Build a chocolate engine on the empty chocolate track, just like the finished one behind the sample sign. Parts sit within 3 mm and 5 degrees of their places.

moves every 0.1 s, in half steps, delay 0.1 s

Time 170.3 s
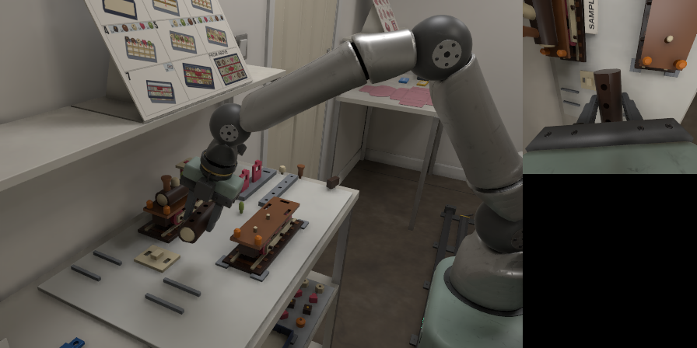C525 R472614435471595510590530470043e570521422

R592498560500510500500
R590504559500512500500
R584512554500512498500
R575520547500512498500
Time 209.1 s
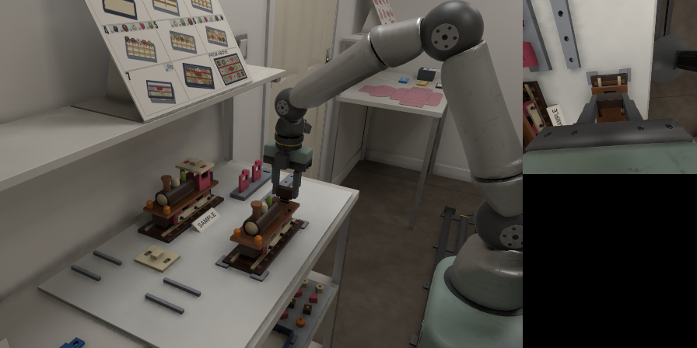C525 R520622484500600500588500453043e581516438

R500510500
R500512500
R500512500
R500508500
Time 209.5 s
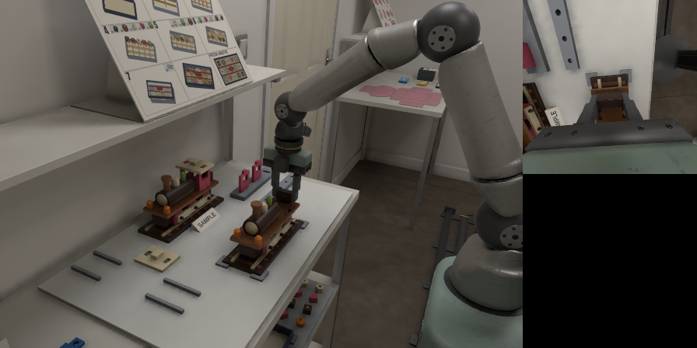C525 R520624484501600500588500453043e580516439

R500504500
R500502500
hold
hold
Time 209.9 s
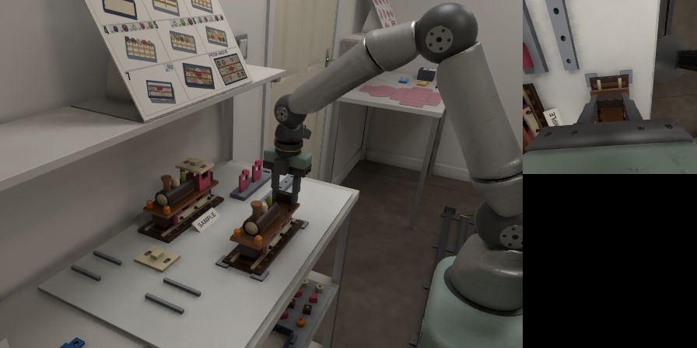C525 R520626484500600500588500453043e579517439

R500500500500500500510
hold
hold
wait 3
R500494500
